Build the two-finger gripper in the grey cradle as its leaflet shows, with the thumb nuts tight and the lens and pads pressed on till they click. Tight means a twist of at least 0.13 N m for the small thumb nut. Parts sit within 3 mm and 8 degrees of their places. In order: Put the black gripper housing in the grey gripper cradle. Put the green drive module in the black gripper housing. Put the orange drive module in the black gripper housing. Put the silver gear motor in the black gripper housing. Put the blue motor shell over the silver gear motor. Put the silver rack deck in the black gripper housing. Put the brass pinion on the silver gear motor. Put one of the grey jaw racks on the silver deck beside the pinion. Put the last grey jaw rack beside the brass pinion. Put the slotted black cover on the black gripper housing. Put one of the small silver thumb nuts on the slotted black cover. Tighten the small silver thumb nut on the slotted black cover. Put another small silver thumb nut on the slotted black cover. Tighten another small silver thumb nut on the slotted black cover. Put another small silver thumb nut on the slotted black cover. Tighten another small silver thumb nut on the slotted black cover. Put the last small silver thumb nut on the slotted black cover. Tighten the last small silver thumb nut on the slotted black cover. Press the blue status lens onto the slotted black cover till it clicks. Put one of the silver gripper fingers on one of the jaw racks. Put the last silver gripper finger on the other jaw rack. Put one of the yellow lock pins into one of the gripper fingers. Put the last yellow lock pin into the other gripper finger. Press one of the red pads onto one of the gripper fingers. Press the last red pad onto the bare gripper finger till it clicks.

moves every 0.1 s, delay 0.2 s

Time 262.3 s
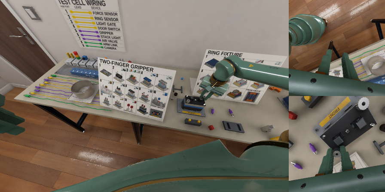C553 R587616333500600500429500570017e629544276 L413566274500600500439500579025e363535226

R500499500500555500500
R500499500501547500515
R500499500501509500506
R500499499500467500500
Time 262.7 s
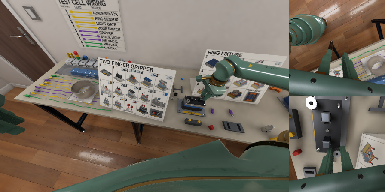C553 R587616333500600500503500600017e629544276 L413566274500600500439500579025e363535226

R500500499499448500500
R500500500500445500500
R500500500500445500500
R500500499500445500500
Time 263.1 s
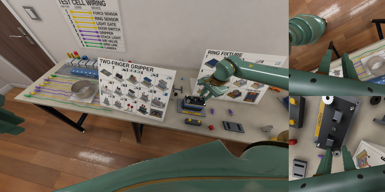C553 R587616333500600500458500591023e629544276 L413566274500600500439500579025e363535226

R500500499499446500500
R500499500499453499489
R500499500500491500500
R499500500501533500500
